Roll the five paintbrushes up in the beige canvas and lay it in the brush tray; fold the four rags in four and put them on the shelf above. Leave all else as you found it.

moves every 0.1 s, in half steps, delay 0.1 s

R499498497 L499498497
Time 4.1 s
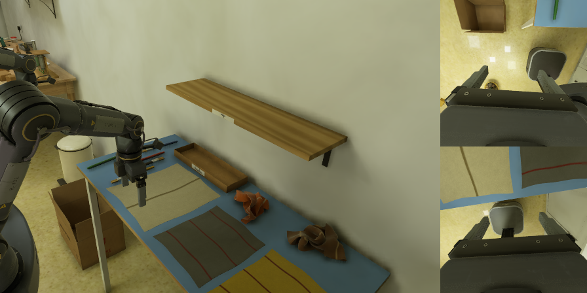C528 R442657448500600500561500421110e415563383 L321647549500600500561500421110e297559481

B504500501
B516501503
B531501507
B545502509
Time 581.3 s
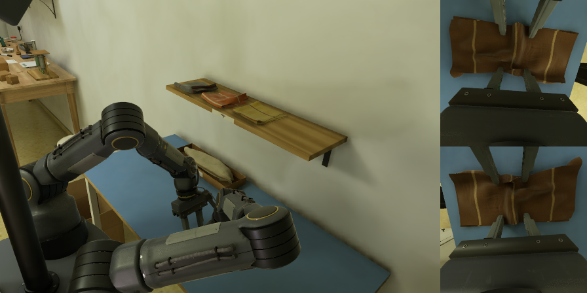C528 R503696438480595522573500569043e528605357 L490696453520595478428499431042e448585420

hold
R498502499502500501494 L499502502497500496493
R498502499503500502500
R498502499503500504493 L497502501498500495494
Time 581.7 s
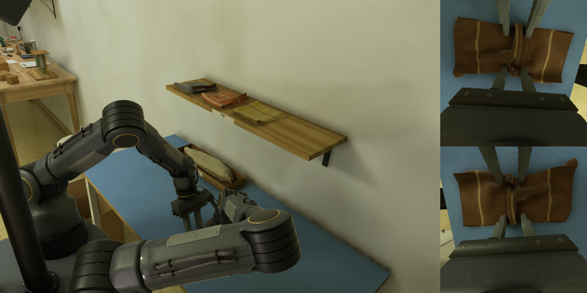C528 R504696438478595524572500569031e528606355 L490696453522595476428499431030e448584422

R498502499503500504500 L497502501
R498502499503500502494 L496502503497500496494
hold
R497502498501500503493 L497502501497500496493
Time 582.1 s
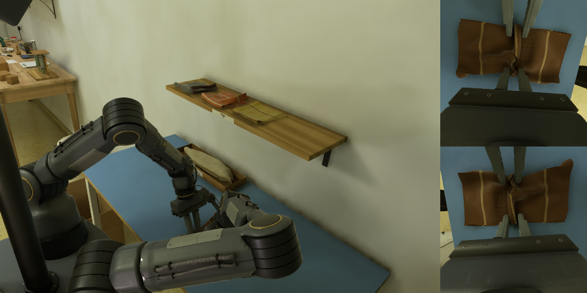C528 R504696438476593526572500569019e528607353 L490696453524594474427500431019e448583424

R498502499503500504500 L497502501
R498502499503502502494 L499502502497500496494
R498502499503500502494 L499502502497500496494
R498502499501500503495
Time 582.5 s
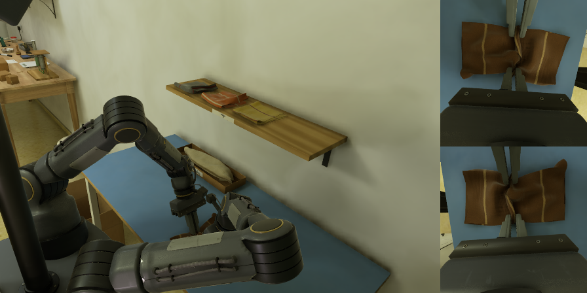C528 R504696438474592528573500569010e529608352 L490696453526592472427500431006e447583426

R498502499501500503495 L496502503499500497500
R498502499501500503500 L496502503497500496500
R498502499502500501500
hold
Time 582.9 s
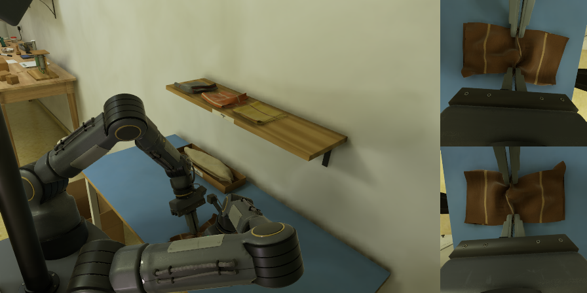C528 R504696438472592529572500569004e529609351 L490696453528591470427500431005e447582428

R498502499500500500490
hold
hold
hold
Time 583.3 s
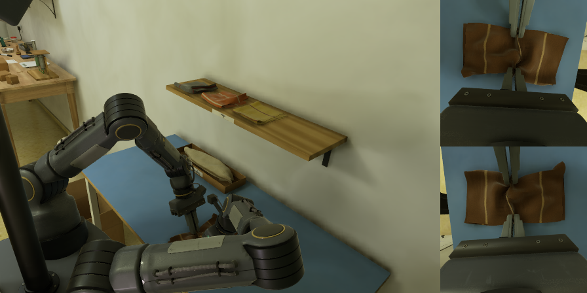C528 R504696438472591530572500569004e529610350 L490696453528591470427500431005e447582428

R498486499500502500500 L496486503
R498468499 L495468504502502501500
R498452499500502500500 L496454503500504500495
R499448497500502500500 L497448501
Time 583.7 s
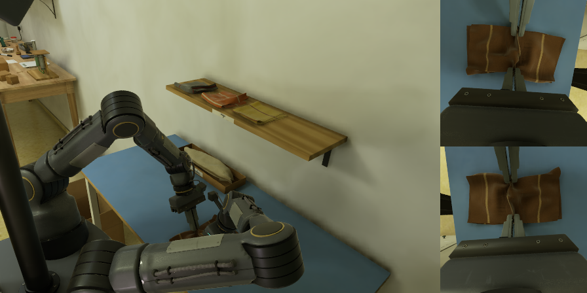C528 R504692438472591530573500568004e528608350 L490692453528591470427500432004e446581427

R499446497 L498446503500502500500
R501442498500502500500 L500442504
R504438497500504500500e485476485 L502438505500502500500e477480485
R505436498e485476482 L503436504501504498500
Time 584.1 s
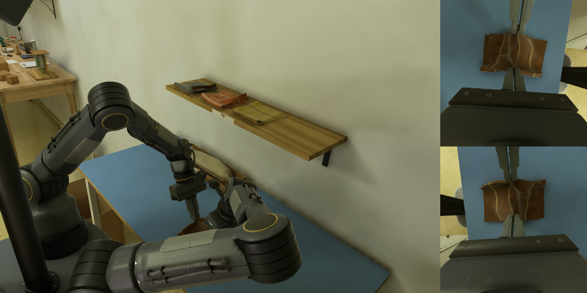C528 R504680438473591531574500567004e525601347 L490680454528591470426500433003e440575425

R507432499504502493500e479468481 L505432503506502494500
R511428501510500487500 L510428506510500490500
R517422503511500485500 L517420507512500486500
R525416505512500486500 L521416507512500486500
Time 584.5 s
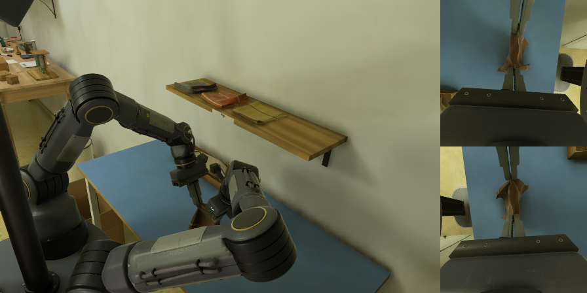C528 R507666438478591535575493566004e520594342 L492666455532591473425507434003e432570421

R528412507512500486500 L526412507514500487500
R526414507512500486500 L526416507514500487500
R528412507513500485500e475474479 L527414508513500485500
R528412507514500483500e475478479 L527412508514500483500
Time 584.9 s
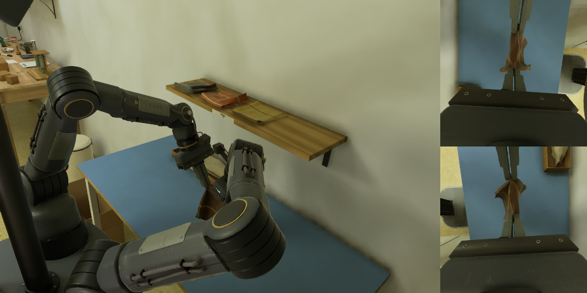C528 R513647439487589543573479565004e514587337 L498647456541589482427521435003e423565416

R528414507515500481500e474478481 L527414508517500482500
R528412507515500481500e475478484 L527412508517500482500
R528412507514500483500e477482487 L528412507514500483500
R532410509514500483500e480484491 L530410508514500483500
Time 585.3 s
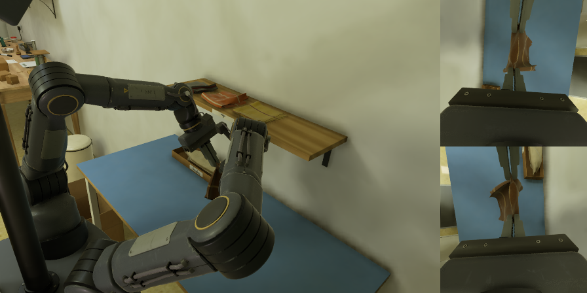C528 R519629441498585553569463562004e508582333 L505629458552585492430537439003e417562413

R532412509514500483500e483488493 L531412510514498483500
R534410510517502482500e487488495 L534410510515500481500
R534412510517502482500 L534412510517500482500
R535414511515500481500 L534414510517500482500
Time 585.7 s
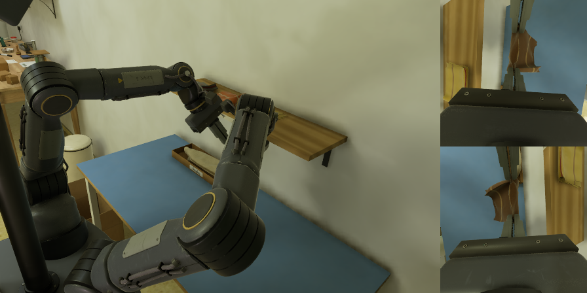C528 R527610442508578562564448556004e505579331 L512610460563578500436552443003e414562411

R538408510516500479500 L536408509518500480500
R538404510520500477500 L538406510520500477500
R540404511523500476500 L540404511521500475500
R543406513523500476500 L543406513521500475500
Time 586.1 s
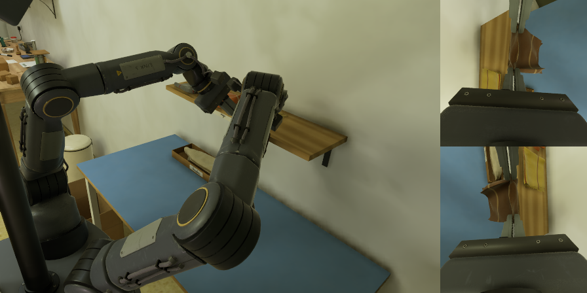C528 R535591445519567571555432549004e503577332 L521591462573567510445568452003e415562410

R544424516521500475500 L543424517521500475500
R544444520521502475500 L544446520521500475500
R544468524518502480500e523518513 L545470525516498479500
R548484529512500486500e533524523 L550484530511498485500
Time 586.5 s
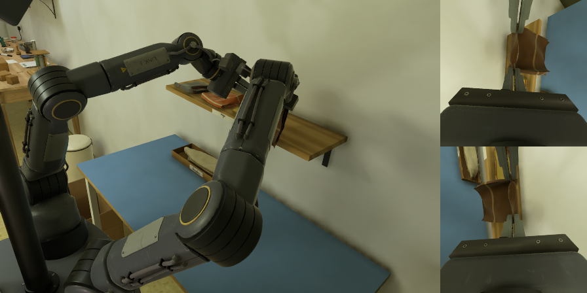C528 R545576448530552580542417537004e504577333 L531576465583552519457583463003e418563411

R556494536510500490500 L554494535509500489500
R558494539510500490500 L555494540510500487500
R555494540510500487500 L554494542510500487500
R554494539510500487500 L554494539510500490500
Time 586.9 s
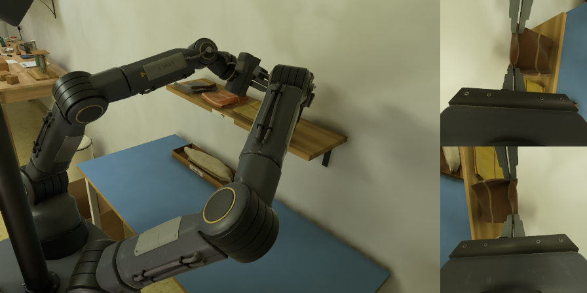C528 R558575456533543584536412531004e511582340 L543575473587543523465588469003e427567416

R552496538511502488500 L551496540510500490500
R547496535510502490500 L546498537509500489500
R540496534507500492500 L539498536506500490500
R538498535505500496500 L538500535504500493500
